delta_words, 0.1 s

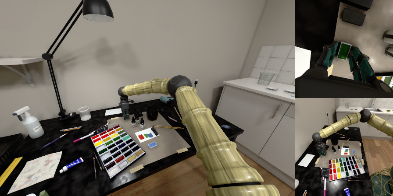R -190 538 792, 0 100 0, 32 0 -95, 45. Base. Camera 561, 0 42 91, 100 0 0

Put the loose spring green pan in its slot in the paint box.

R right 0 close 19 B500500500
